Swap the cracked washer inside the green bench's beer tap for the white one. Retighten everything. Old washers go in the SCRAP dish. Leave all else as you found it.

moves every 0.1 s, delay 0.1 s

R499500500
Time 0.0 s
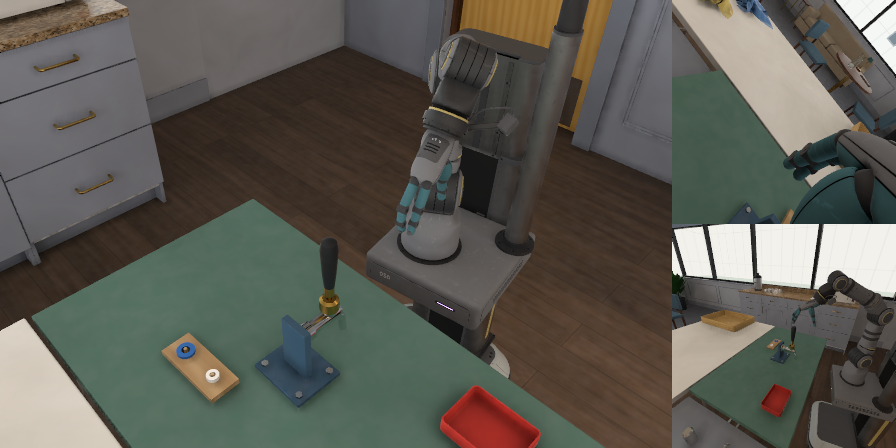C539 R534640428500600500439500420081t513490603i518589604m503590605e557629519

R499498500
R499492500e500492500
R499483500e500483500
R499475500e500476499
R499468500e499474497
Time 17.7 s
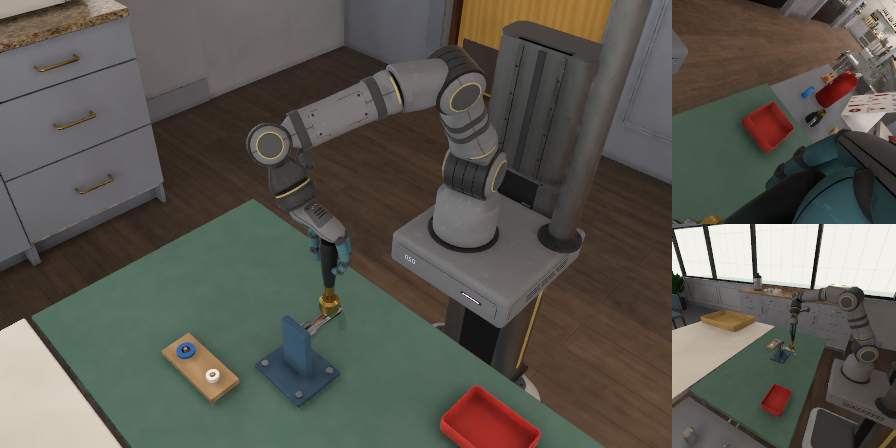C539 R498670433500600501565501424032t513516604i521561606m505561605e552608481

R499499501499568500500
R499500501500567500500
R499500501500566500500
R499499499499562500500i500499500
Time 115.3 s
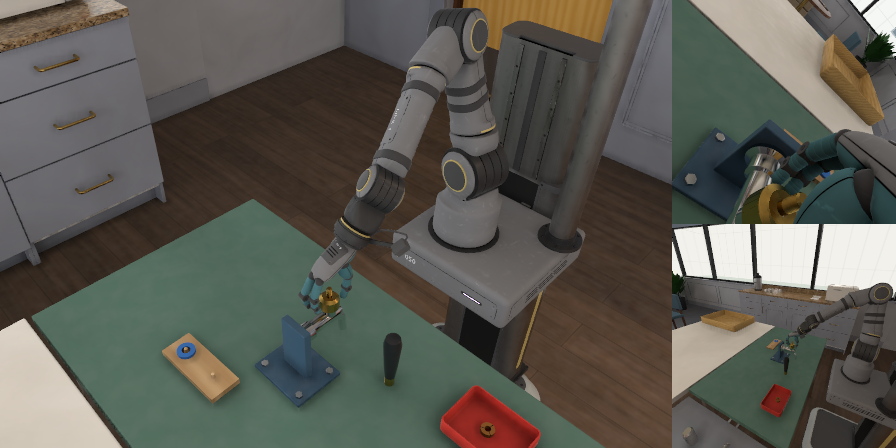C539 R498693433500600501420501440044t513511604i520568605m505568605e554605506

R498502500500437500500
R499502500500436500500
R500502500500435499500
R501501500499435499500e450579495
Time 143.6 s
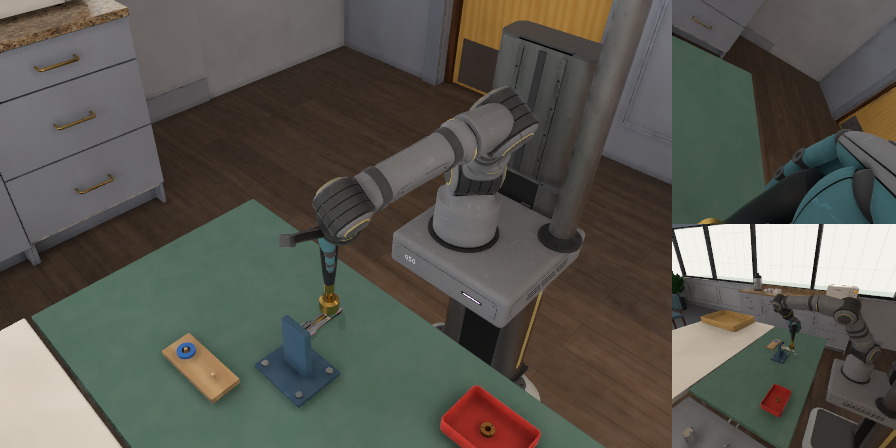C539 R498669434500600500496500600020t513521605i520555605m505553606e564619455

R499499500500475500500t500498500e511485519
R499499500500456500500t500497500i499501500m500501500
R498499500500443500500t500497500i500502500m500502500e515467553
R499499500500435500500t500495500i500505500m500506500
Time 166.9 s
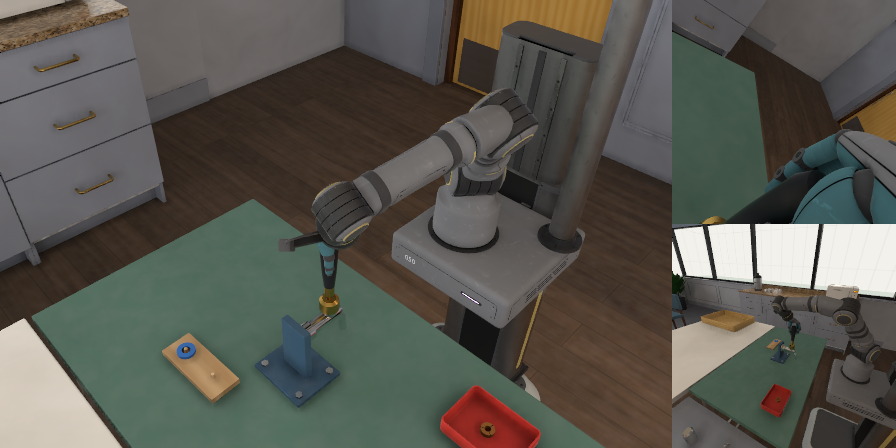C539 R498671433500600500495500600021t513522604i520554605m505555604e564619455

R500499501500475500500t500499500i500502500m500502500e511485518
R500499501500457500500t500498500i500502500m500503500
R500499501500444500500t500498500i500503500m500503500e515468552
R500499501500436500500t499495500i500507500m500506500
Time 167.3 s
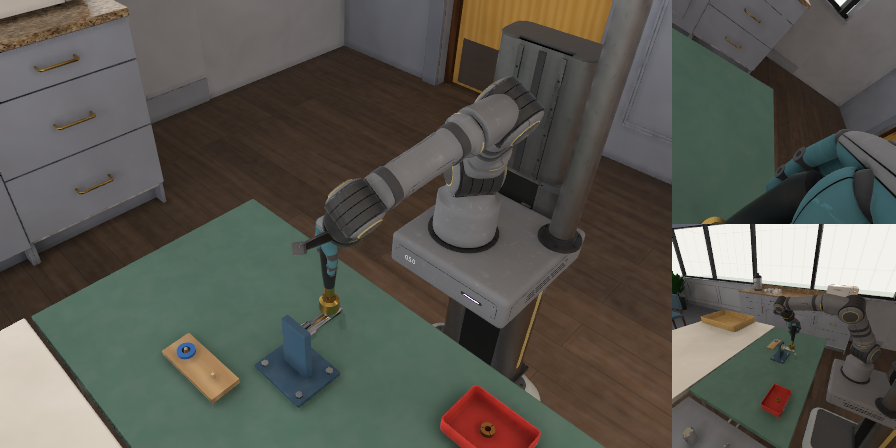C539 R498671434500600500471500596025t514519605i520557606m505557605e567615460

R499500500500433500500
R499501499500432500500t499498500
R499501499500432500500e461491592
R499501499500432500500
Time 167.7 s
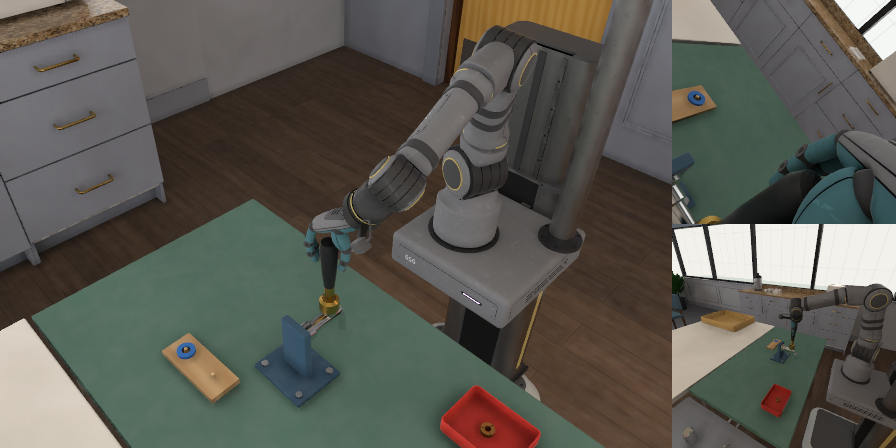C539 R498670434500600500407500537036t513515605i520563606m505563605e562604494

R499499500499432500500
R499499500499432500500e459526575
R499499500499432500500
R499499500499433501500
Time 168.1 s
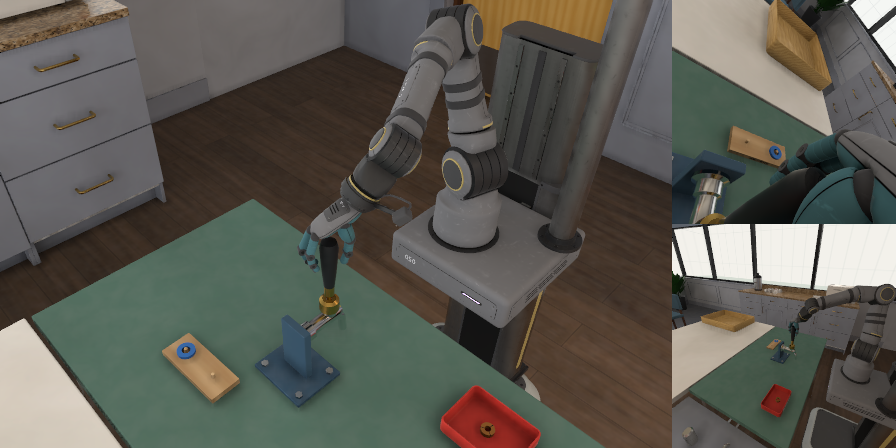C539 R498671434501600500406501467036t513515605i520564606m505563605e551608516

R499500500499433501500
R498501500500432500500
R499501500500432500500
R499501499500431500500
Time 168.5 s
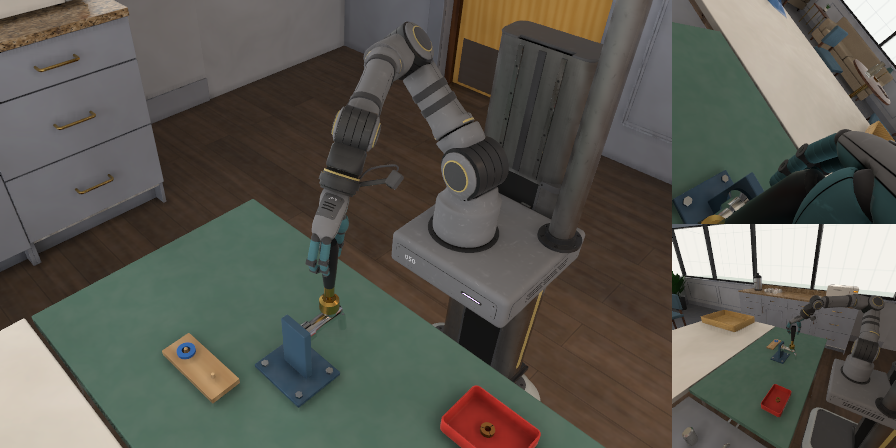C539 R498670434500600500469500405036t513515605i520564606m505563605e526633533

R500501499500431500500e449555471
R500501499500431500500
R500501500500432500500t500505500i500496500m501498501
R500501500500432500500t500507500i500494500m501496501e474519441
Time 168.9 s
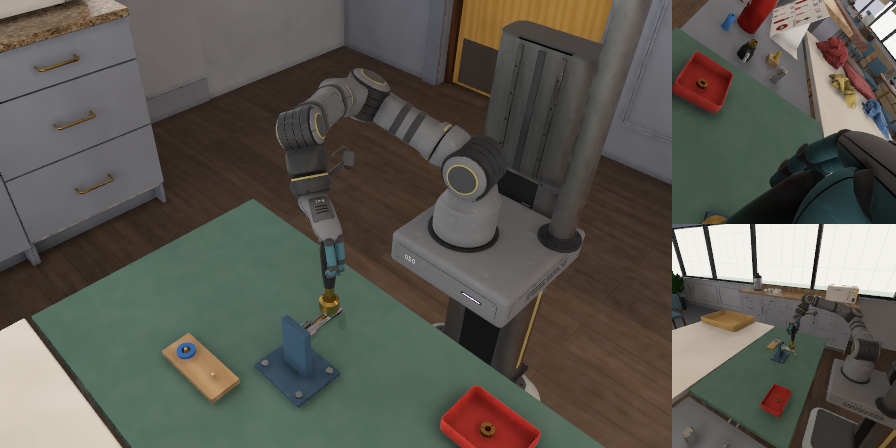C539 R498670433500600500539500408036t513515605i520564606m505563605e513647525

R500500500500434500500t500507500
R500499500500443500500t500506500i500494500m500494500e493494448
R500498500500456500500t500501500i500494500m500494500e501483461
R500498500500474501500i500494500m500494500
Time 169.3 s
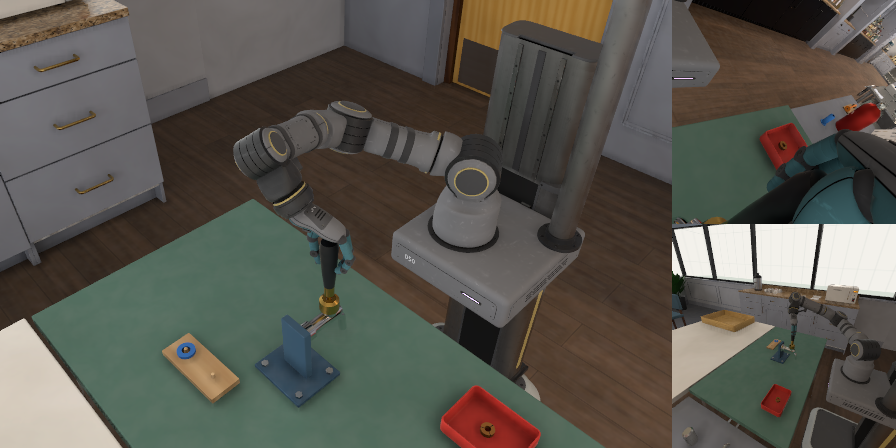C539 R498671433501600500593499463025t513521605i520558606m506559606e506651505

R500498500500491501500t499503499i500498499m500499499e505485494
R499498500500508501500t500516496i499494498m499494497
R499499501500523501500t502528490i498489496m499489495
R499499500500540501500t503535485i497484494m499484493
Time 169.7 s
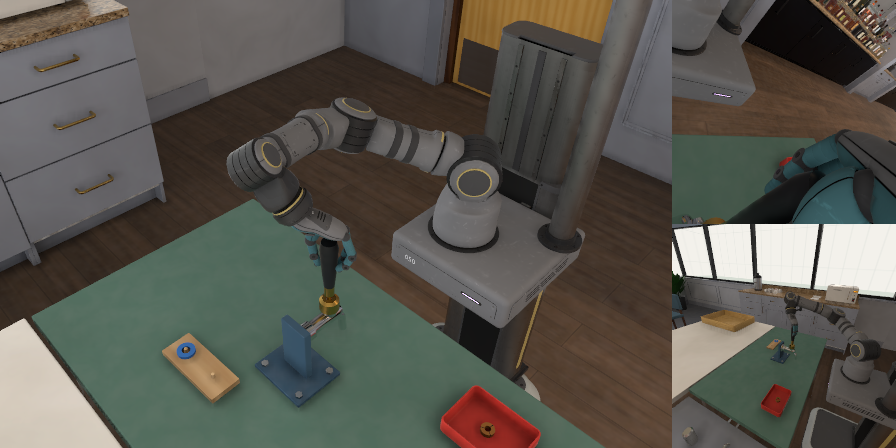C539 R498671433500600500598500481022t514521605i520555606m506556606e507646501

R500498500500553500500i497483494
R500498500500561500500m499483492
R499498500500563500500i498482493
R499498500500564500500
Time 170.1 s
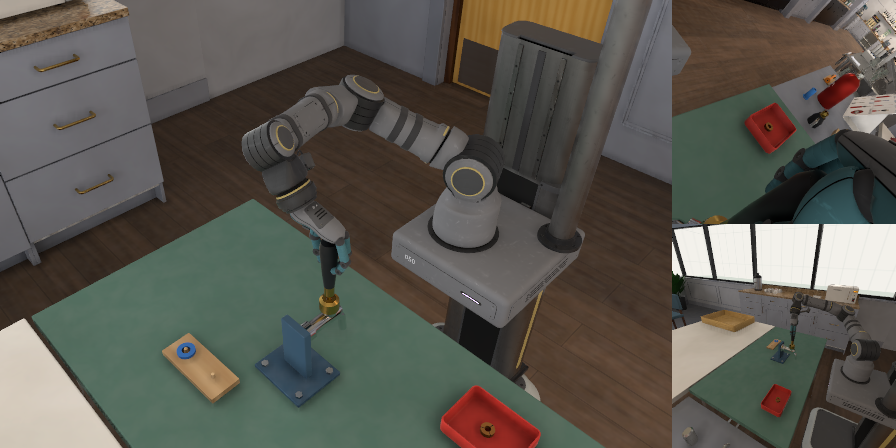C539 R498671433500600501573501432019t513524605i520555605m505556605e512641516

R499498500499564500500
R499498500499564500500
R498497500499564500500
R498497500499565500500e574443483
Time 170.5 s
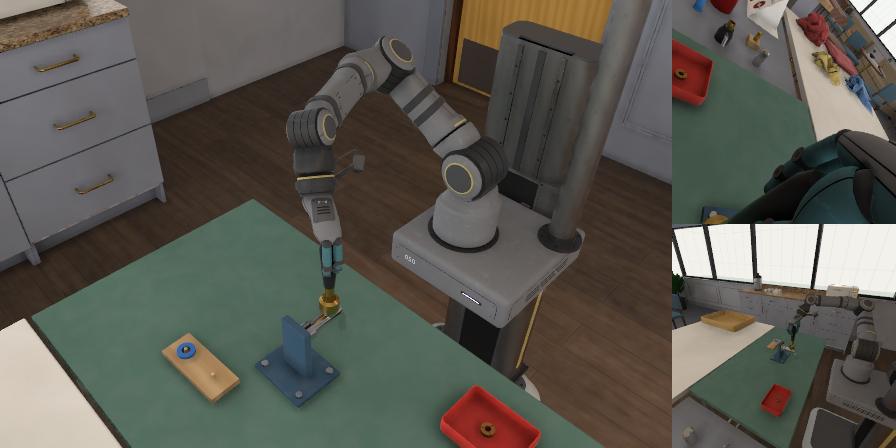C539 R498671433500600501496501400018t513524605i521554605m504555605e535622529

R498497501500565501500
R498498501500564501500e567459456
R498499501500562500500e546473457
R498499501500554500500e522486466
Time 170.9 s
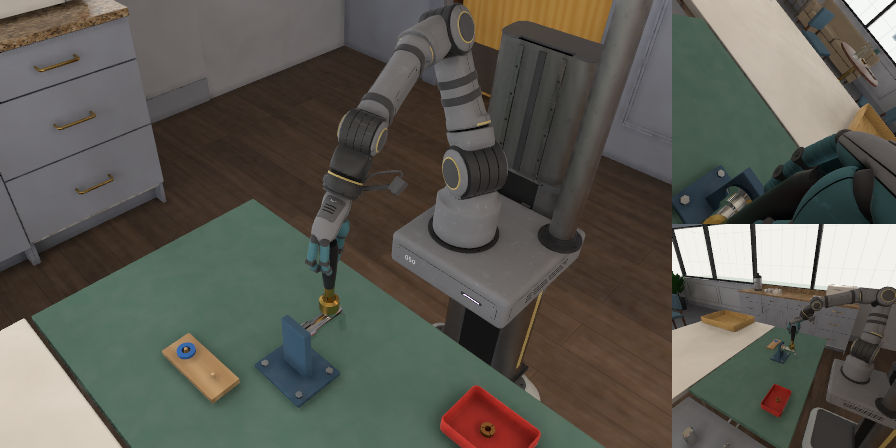C539 R498671433500600501434501425018t514524605i521554605m504555605e554609520

R498498501500542501500
R498498502500526501500e501497486
hold
hold
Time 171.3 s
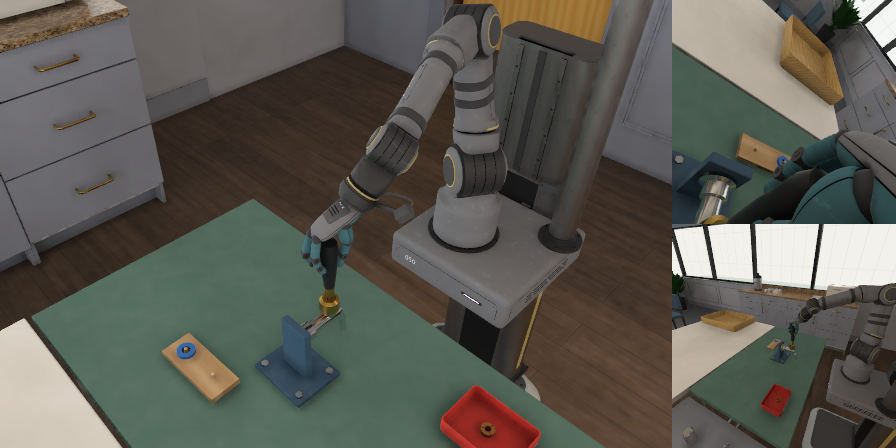C539 R498671433500600500405500469018t514524605i521554605m504555605e560605510

hold
hold
R498498502501508500500t501532485m501484493
R498498502501515500500e500498489
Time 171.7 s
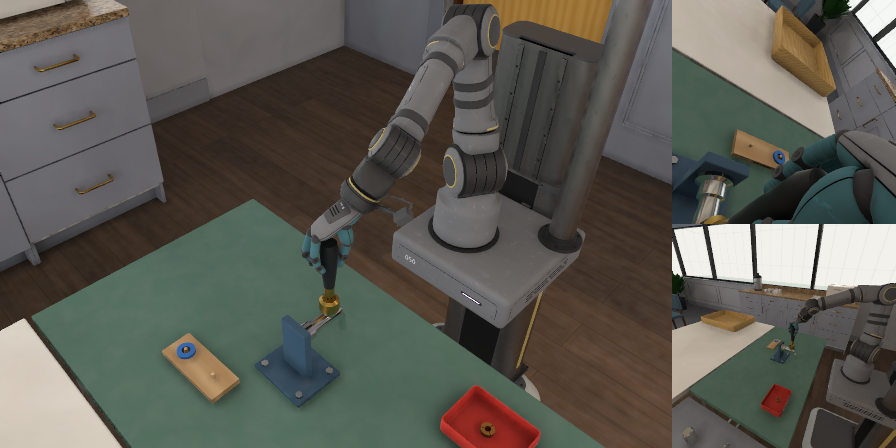C539 R498671433500600500404500473018t514524605i521554605m504555605e560605509

R499498502501521500500
R499498502500522500500e499498484
R499498502500523501500
R499498502500523501500e502499480
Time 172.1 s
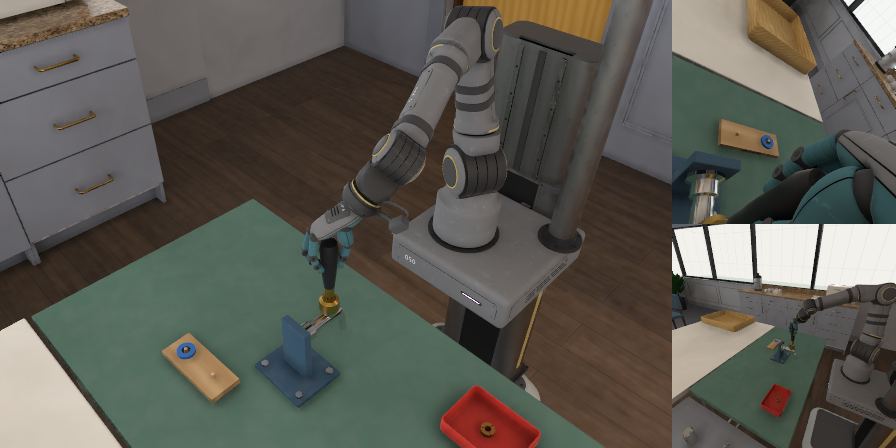C539 R498671433501600500400501493019t514524605i522554605m506555605e560604505

R499498502501523500500
R499498502501523500500
R499498502501523500500
R499498502500523500500
